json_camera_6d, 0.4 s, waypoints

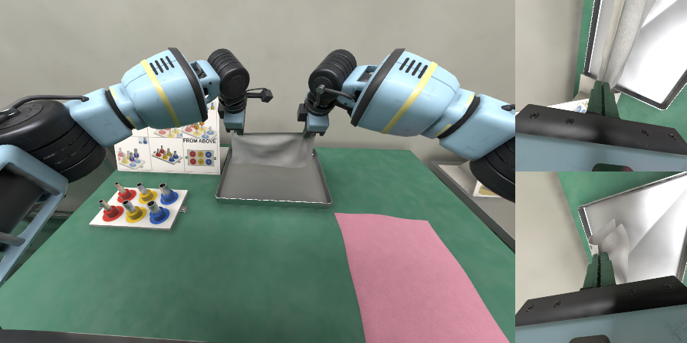R 155 -122 541, 3 34 94, -6 94 -33, 2. L -56 -133 554, 3 33 94, -5 94 -33, 2. Base. Head 3 43. Camera 478, 0 -73 -68
{"right": {"position": [0.155, -0.122, 0.541], "rotation": [0.998, 0.046, -0.047, -0.059, 0.941, -0.333], "gripper": 0.002}, "left": {"position": [-0.056, -0.133, 0.554], "rotation": [0.998, 0.038, -0.041, -0.049, 0.942, -0.333], "gripper": 0.002}, "base": [0.000, 0.000, 0.000], "head": [0.049, 0.749]}

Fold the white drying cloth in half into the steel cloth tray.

{"right": {"position": [0.170, -0.157, 0.611], "rotation": [0.998, 0.042, -0.048, -0.051, 0.979, -0.196], "gripper": 0.000}, "left": {"position": [-0.044, -0.169, 0.622], "rotation": [0.999, 0.034, -0.037, -0.041, 0.980, -0.196], "gripper": 0.000}, "base": [0.000, 0.000, 0.000], "head": [0.049, 0.749]}
